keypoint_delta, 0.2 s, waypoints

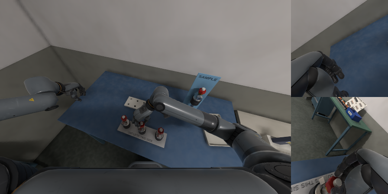R -22 546 233, 0 100 -1, -94 0 -34, 22, tips 16 28 123, 25 66 124, 6 66 125, -13 41 61. L -401 474 374, 0 100 0, -1 0 -100, 27, tips 17 -25 124, 25 -68 124, 6 -69 124, -13 -40 67. Base. Head 0 52. Camera 696, 0 79 62, 100 0 0

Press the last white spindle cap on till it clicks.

R497490501507500499498501496t500500500i500500500m500500500r500499504 L501500500499501495500501504t500500500i501500500m500500500r500500500 B500500500 E498500
